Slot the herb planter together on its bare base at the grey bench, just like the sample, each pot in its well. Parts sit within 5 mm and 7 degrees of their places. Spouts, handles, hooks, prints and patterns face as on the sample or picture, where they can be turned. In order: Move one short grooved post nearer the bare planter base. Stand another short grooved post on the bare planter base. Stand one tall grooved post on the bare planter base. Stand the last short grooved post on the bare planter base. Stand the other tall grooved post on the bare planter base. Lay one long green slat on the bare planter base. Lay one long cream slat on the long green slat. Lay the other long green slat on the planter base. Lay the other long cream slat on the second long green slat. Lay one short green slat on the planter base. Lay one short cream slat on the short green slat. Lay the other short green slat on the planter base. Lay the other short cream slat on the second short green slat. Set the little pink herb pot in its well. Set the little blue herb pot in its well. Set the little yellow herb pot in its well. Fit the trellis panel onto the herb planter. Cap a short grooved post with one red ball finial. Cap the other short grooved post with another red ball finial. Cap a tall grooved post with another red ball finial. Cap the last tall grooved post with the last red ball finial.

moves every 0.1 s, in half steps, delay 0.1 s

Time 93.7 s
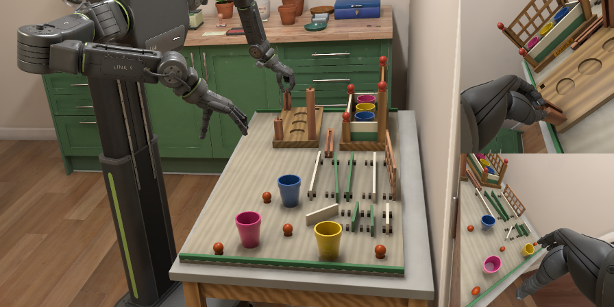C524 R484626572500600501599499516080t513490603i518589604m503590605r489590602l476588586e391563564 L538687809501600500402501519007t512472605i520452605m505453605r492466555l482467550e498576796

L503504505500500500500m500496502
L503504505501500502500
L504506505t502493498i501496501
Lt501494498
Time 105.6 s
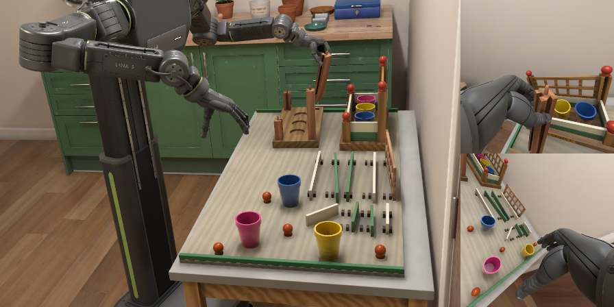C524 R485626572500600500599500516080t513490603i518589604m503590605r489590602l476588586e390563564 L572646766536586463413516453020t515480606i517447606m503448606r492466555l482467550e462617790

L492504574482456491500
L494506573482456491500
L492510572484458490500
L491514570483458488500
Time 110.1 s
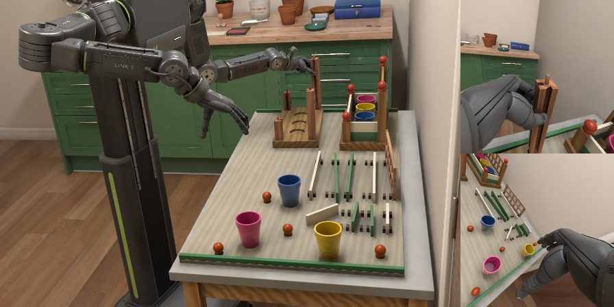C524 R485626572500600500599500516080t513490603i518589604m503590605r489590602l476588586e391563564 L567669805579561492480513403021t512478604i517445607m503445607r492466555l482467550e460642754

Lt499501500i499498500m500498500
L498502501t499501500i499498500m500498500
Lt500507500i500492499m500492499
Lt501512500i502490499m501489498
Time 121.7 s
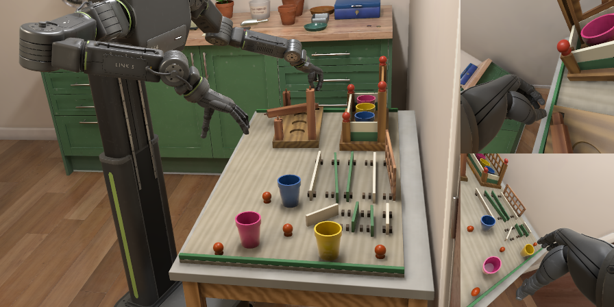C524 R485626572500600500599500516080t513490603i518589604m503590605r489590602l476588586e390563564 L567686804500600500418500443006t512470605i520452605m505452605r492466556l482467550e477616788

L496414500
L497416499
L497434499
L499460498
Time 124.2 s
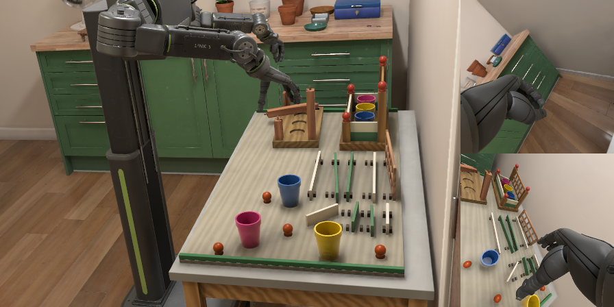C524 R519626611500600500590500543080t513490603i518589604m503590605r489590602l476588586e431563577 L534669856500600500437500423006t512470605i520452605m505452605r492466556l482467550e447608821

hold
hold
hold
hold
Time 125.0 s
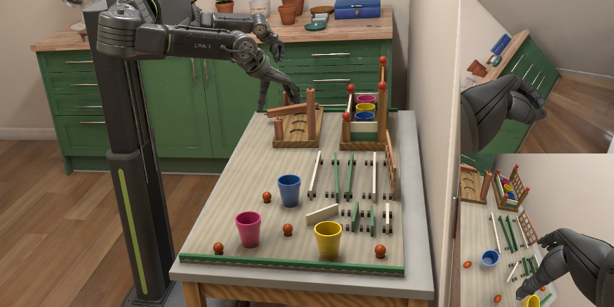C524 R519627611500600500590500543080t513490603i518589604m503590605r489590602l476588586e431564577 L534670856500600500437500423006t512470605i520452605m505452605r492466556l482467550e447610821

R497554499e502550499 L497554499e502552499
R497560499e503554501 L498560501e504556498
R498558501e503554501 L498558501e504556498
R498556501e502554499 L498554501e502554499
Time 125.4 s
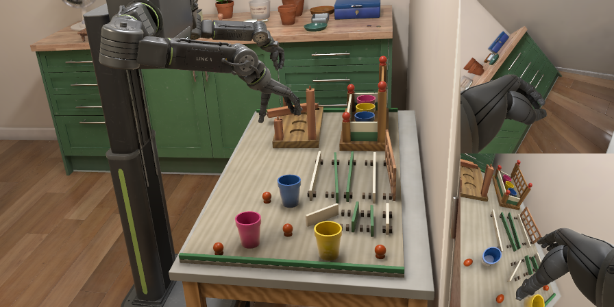C524 R519636611500600500590500543080t513490603i518589604m503590605r489590602l476588586e431571577 L534678856500600500437500423006t512470605i520452605m505452605r492466556l482467550e447617821

R498550501e500552500 L497548499e500552500
R497550499e500550500 L497550499e500552500
R497548499e500550500 L497548499e500552500
R497548499e500550500 L497548499e500550500
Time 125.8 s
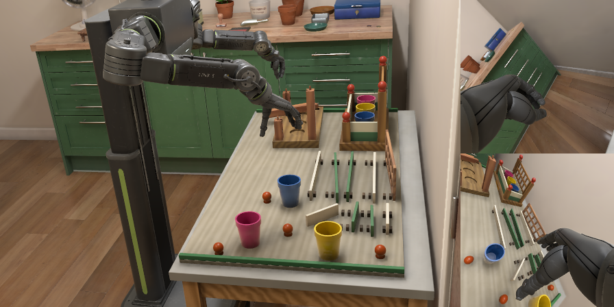C524 R519647611500600500590500543080t513490603i518589604m503590605r489590602l476588586e431583577 L534689856500600500437500423006t512470605i520452605m505452605r492466556l482467550e447629821

R497542499e498548501 L499540498e499546503
R497528499e497540499 L500528500e499536503
hold
hold
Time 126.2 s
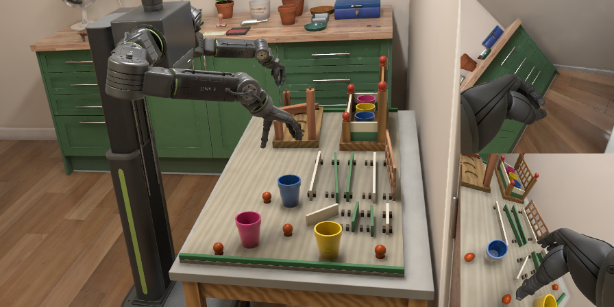C524 R519653611500600500590500543080t513490603i518589604m503590605r489590602l476588586e431589577 L534696856500600500437500423006t512470605i520452605m505452605r492466556l482467550e447635821

hold
L497500499
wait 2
L492490497503508501500t500504500i500495500m500495500
L484480494504516505500t500510500i500489500m500489500
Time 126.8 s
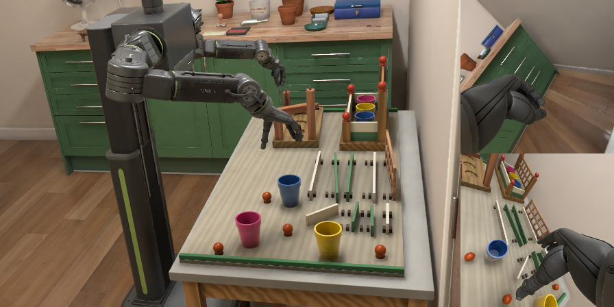C524 R519654611500600500590500543080t513490603i518589604m503590605r489590602l476588586e431590577 L534696856500600500437500423006t512470605i520452605m505452605r492466556l482467550e447636821

L477466489508528507500t500515500i500485500m500485500
L471458485509536509500t500513500i500487500m500487500
L467454482511540510500
L468454478511542510500m500497500e454474506
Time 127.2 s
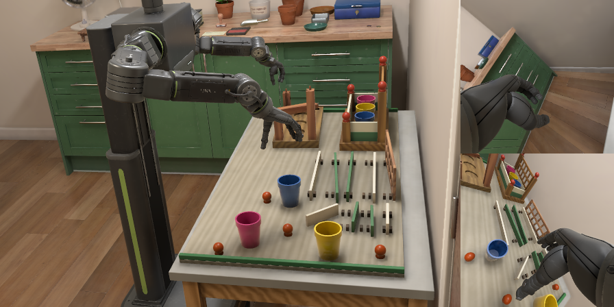C524 R519654611500600500590500543080t513490603i518589604m503590605r489590602l476588586e431590577 L530690855496600505424500435036t512485605i520436606m505436605r492466556l482467550e440630823

L468454473513542509500e454494495
L469456470512542508500e453512484
L469458466514542507500e454522477
L472460462514544507500e458528471
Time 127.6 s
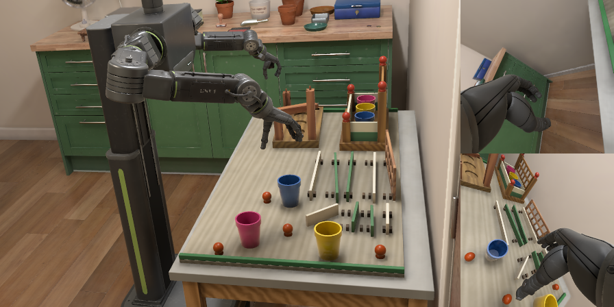C524 R519654611500600500590500543080t513490603i518589604m503590605r489590602l476588586e431591577 L524682850493599515410500457040t512487605i520434605m505434605r492466556l482467550e431631821

L474464457516544506500e462530469
L475466455515542504500e465532468
L477470451515542504500e468536464
L478474448514542502500e470526470
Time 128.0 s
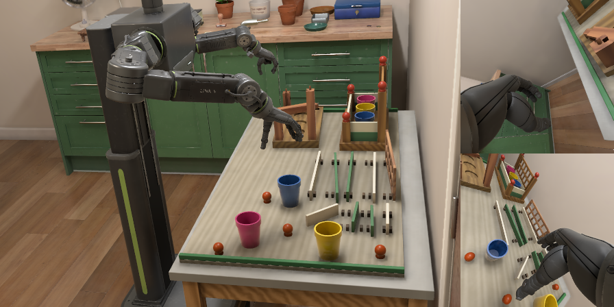C524 R519654611500600500590500543080t513490603i518589604m503590605r489590602l476588586e431591577 L520676843496597526402500482040t512487605i520434605m505434605r492466556l482467550e424636816

L484478446514542502500e472524469
L485484443515542500500e471514476
L488486441515542500500e474510477
L490492441514542498500e476514476
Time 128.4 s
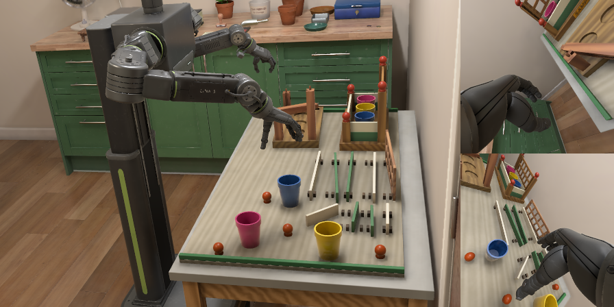C524 R519654611500600500590500543080t513490603i518589604m503590605r489590602l476588586e431590577 L517672834502594534400500505040t512487605i520434605m505434605r492466556l482467550e421639812

L494496439514542498500e479510479
L498502439514544496500e478502486
L501506440515544495500e482498489
L504510441513542494500e487510482
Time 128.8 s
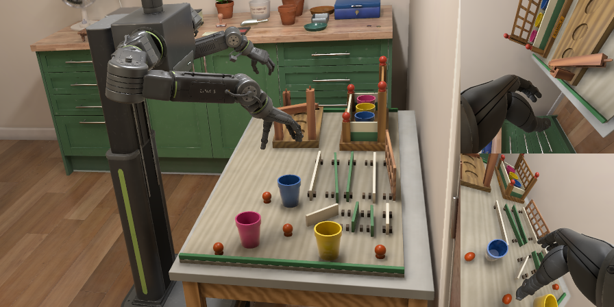C524 R519654611500600500590500543080t513490603i518589604m503590605r489590602l476588586e431590577 L517671822515590542406500535040t512487605i520434605m505434605r492466556l482467550e416641808

L507514444512542492500e490512483
L511518447512542492500
L511524448513544490500
L515526451513544490500
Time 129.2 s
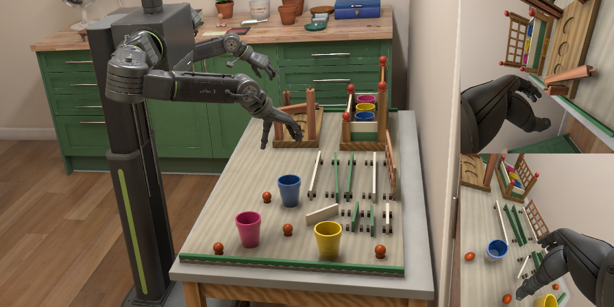C524 R519654611500600500590500543080t513490603i518589604m503590605r489590602l476588586e431590577 L519674812530585543418500558040t512487605i520434605m505434605r492466556l482467550e414641806

L517530457510542489500
L522534461510542489500
L523538465510542489500e520498515
L525540469509544487500e526504512
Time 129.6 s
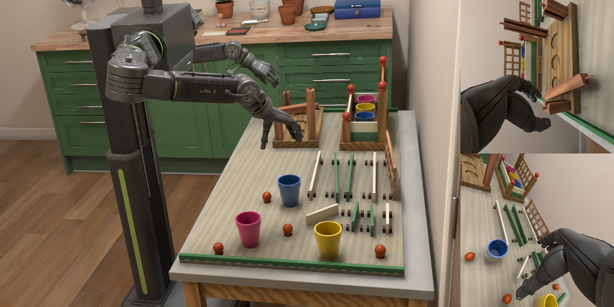C524 R519654611500600500590500543080t513490603i518589604m503590605r489590602l476588586e431590577 L523679804547579539437500577040t512487605i520434605m505434605r492466556l482467550e416639809

L527540472507544486500
L529542478507544486500
L530544484507542486500
L530544488505540487500
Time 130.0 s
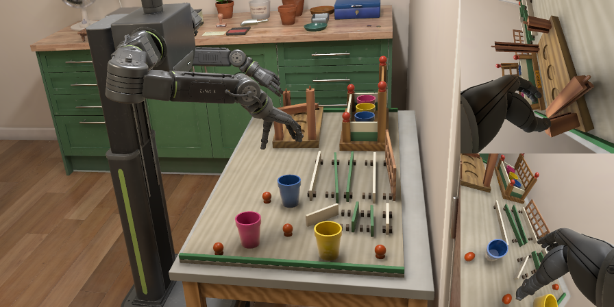C524 R519654611500600500590500543080t513490603i518589604m503590605r489590602l476588586e431590577 L529687799563573528460500592040t512487605i520434605m505434605r492466556l482467550e423638814

L525538493503534488500
L519528493502526490500
L509514496502516495500
hold
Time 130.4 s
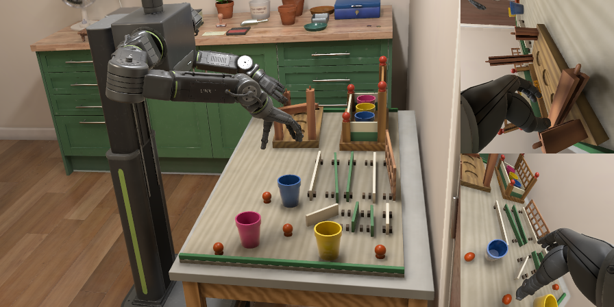C524 R519654611500600500590500543080t513490603i518589604m503590605r489590602l476588586e431590577 L534693797572568516478500598040t512487605i520434605m505434605r492466556l482467550e429641814

L498500501
hold
hold
L498514501501500497500
L498528501
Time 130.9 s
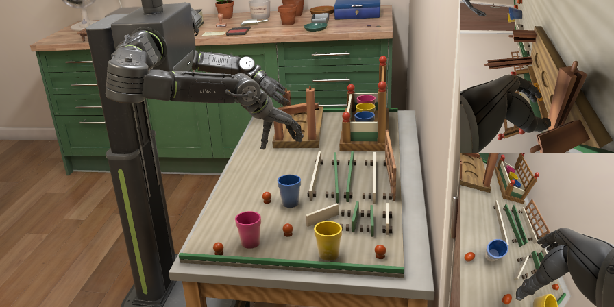C524 R519654611500600500590500543080t513490603i518589604m503590605r489590602l476588586e431590577 L534694797572568515480500598040t512487605i520434605m505434605r492466556l482467550e429641814

L497540499
L497544499
L497540499
L497532499
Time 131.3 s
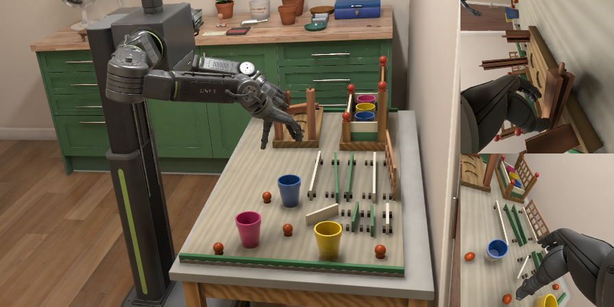C524 R519654611500600500590500543080t513490603i518589604m503590605r489590602l476588586e431590577 L534701797573567515480500598040t512487605i520434605m505434605r492466556l482467550e430646810

L498518501
hold
hold
hold
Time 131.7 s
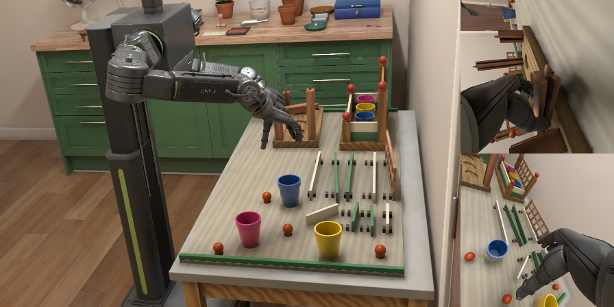C524 R519654611500600500590500543080t513490603i518589604m503590605r489590602l476588586e431590577 L534704797573567515480499598040t512487605i520434605m505434605r492466556l482467550e430648809

Lt501492500i498506500m498506500
Lt502488500i499507501m498508501
Li499507501m498509501
Lt501492500i499509500m499509500
Lt501493499i499511499m500510499
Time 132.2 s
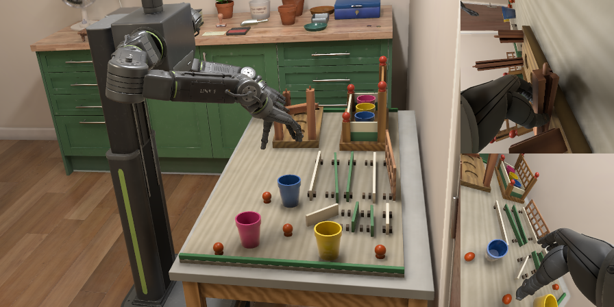C524 R519654611500600500590500543080t513490603i518589604m503590605r489590602l476588586e431590577 L534704797573567515480499598024t514478605i518441607m503441607r492466556l482467550e430648809

Lt500491498i499511498m500511498
Lt500487497i500511498m501511498
Lt500483495
Lt500480495m501509497
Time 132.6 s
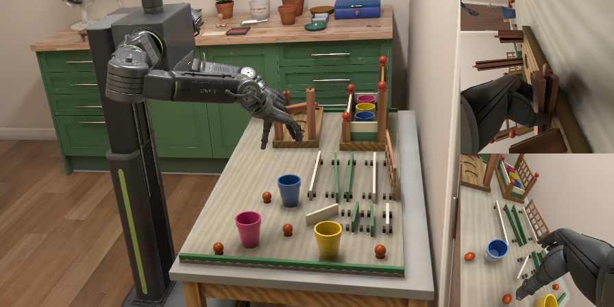C524 R519654611500600500590500543080t513490603i518589604m503590605r489590602l476588586e431590577 L534704797573567515480499598021t514480605i518446607m503446607r492466556l482467550e430648809

Lt500478494
hold
hold
L498490501
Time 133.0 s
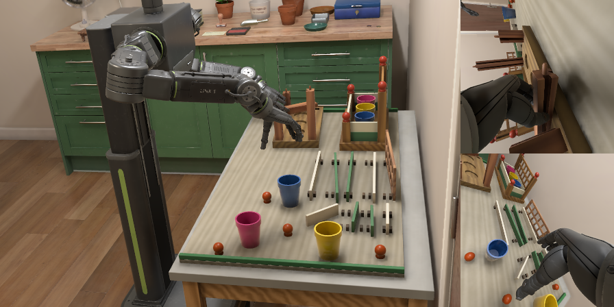C524 R519654611500600500590500543080t513490603i518589604m503590605r489590602l476588586e431590577 L534704797573567515480499598020t514478605i518445607m503445608r492466556l482467550e430648809

L498478501
L500460500e495474522
L498448501e493466528
L498448501
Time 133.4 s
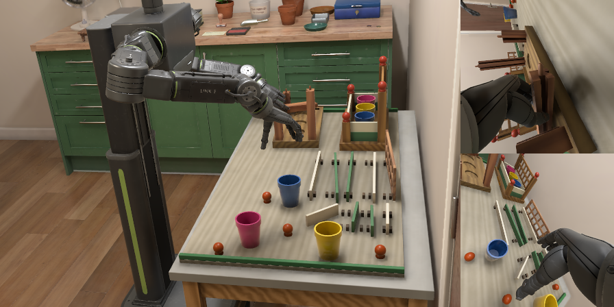C524 R519654611500600500590500543080t513490603i518589604m503590605r489590602l476588586e431590577 L534700797573567515480499598020t514478605i518445607m503445608r492466556l482467550e429644812

L498456501
L498472501
hold
hold
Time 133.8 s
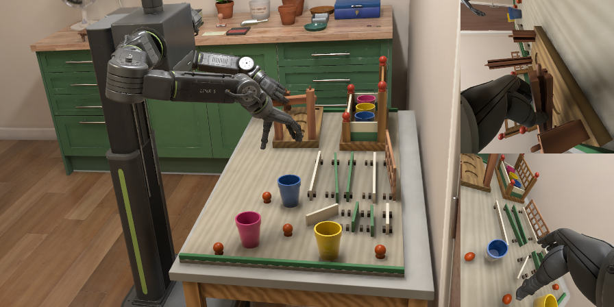C524 R519654611500600500590500543080t513490603i518589604m503590605r489590602l476588586e431590577 L534693797573567515480499598020t514477605i518445607m503445608r492466556l482467550e428641814

hold
L502490495498494505500
L506478489495488513500
L510464480492480521500
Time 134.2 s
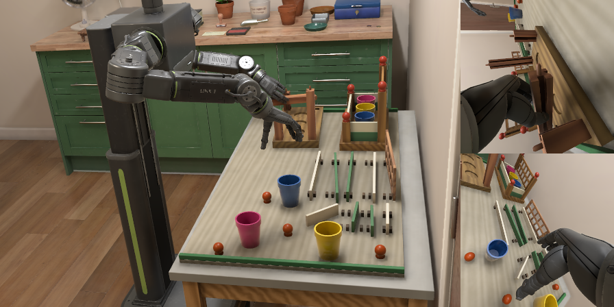C524 R519654611500600500590500543080t513490603i518589604m503590605r489590602l476588586e431590577 L534692797572567516479499598020t514477605i518445607m503445608r492466556l482467550e429640814

L514454474488476527500
L517450470486472531500
L520448471484472532500
L522448472483470530500
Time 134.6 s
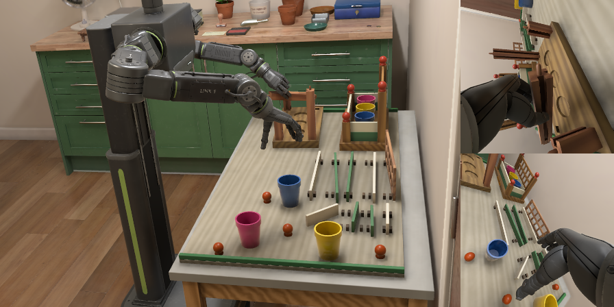C524 R519654611500600500590500543080t513490603i518589604m503590605r489590602l476588586e431590577 L536686793558579520466501594020t514477605i518445607m503445608r492466556l482467550e435632821

L523448474481470531500
L527450477479470530500
L530452479479470530500
L535454480478470528500
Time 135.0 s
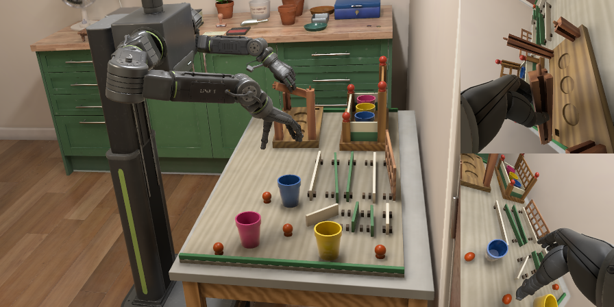C524 R519654611500600500590500543080t513490603i518589604m503590605r489590602l476588586e431590577 L541676788536592519447503585020t514477605i518445607m503445608r492466556l482467550e446631824

L538456482475472527500
L542458487474472525500
L545462492474472525500
L548468500473470523500
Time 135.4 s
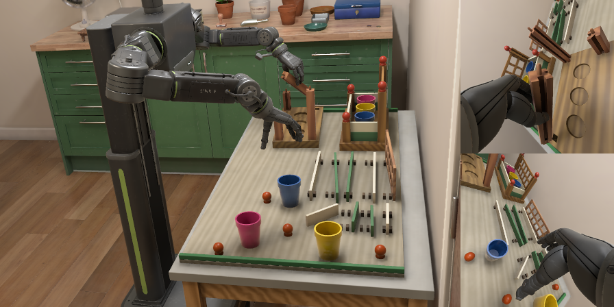C524 R519654611500600500590500543080t513490603i518589604m503590605r489590602l476588586e431590577 L546670785519598511434504575020t514477605i518445607m503445608r492466556l482467550e455628825

L551474505471470522500
L552482511469470519500
L551488520469472519500
L548496528468472517500
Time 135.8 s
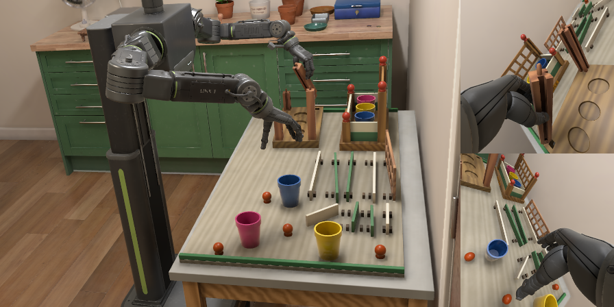C524 R519654611500600500590500543080t513490603i518589604m503590605r489590602l476588586e431590577 L555666784503600496421505561020t514477605i518445607m503445608r492466556l482467550e466624825

L543500535467470515500
L536508540468470512500
L531512547468470512500
L524516551467472511500
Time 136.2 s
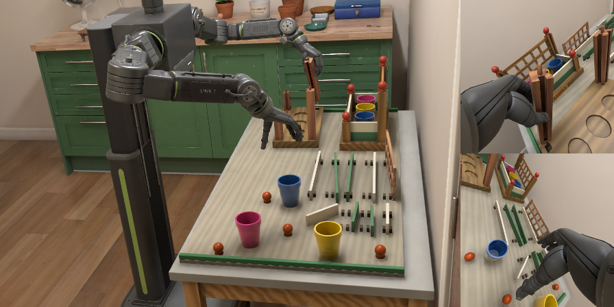C524 R519654611500600500590500543080t513490603i518589604m503590605r489590602l476588586e431590577 L563665790495597475411507544020t513477605i518445607m503445608r492466556l482467550e472626823

L518518553467472509500
L512520554466470507500
L506520555466472507500
L501516546471476505500
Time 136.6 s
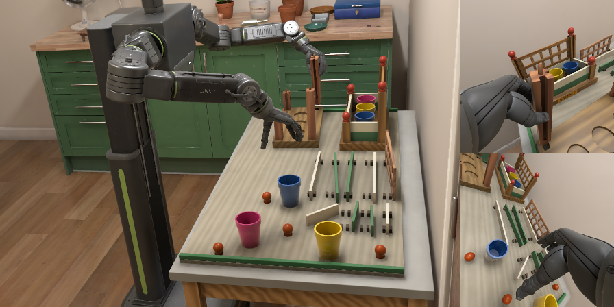C524 R519654611500600500590500543080t513490603i518589604m503590605r489590602l476588586e431590577 L568669798495589454404508526020t513477605i518445607m503445608r492466556l482467550e474631820

L499512536479482503500
L498506519489488501500
L497502508
hold
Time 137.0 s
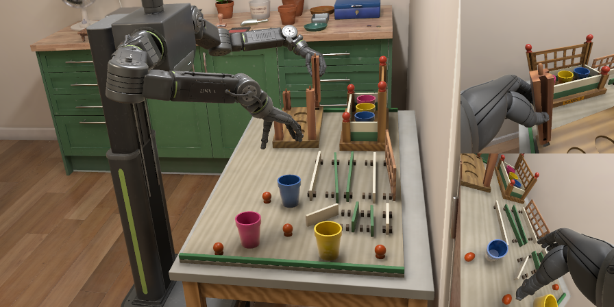C524 R519654611500600500590500543080t513490603i518589604m503590605r489590602l476588586e431590577 L568671805500581441401509512020t513477605i518445607m503445608r492466556l482467550e474634818

L497498499500500500500
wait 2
L498500501498500501500
L498502501496500502500
L496502500495500503500
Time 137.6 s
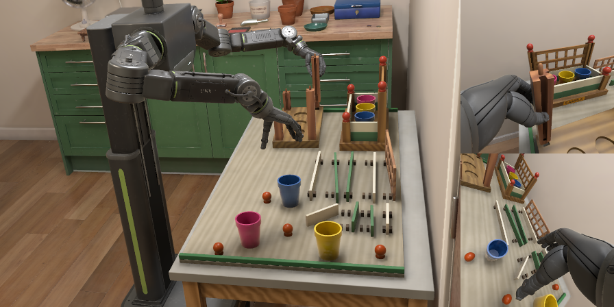C524 R519654611500600500590500543080t513490603i518589604m503590605r489590602l476588586e431590577 L568671805500581441401509512020t513477605i518445607m503445608r492466556l482467550e474634818

L496502500495500503500
hold
L498500501
hold
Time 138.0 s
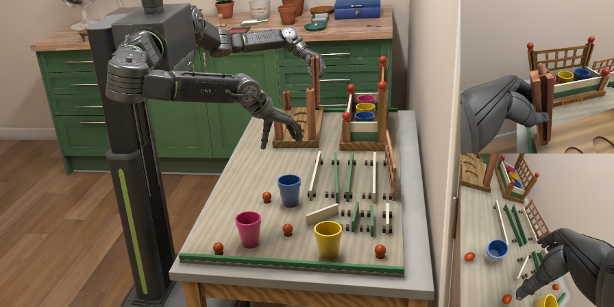C524 R519654611500600500590500543080t513490603i518589604m503590605r489590602l476588586e431590577 L568672805499579438401508512020t513477605i518445607m503445608r492466556l482467550e474635817

hold
L497498499
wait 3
L497496497
hold
hold
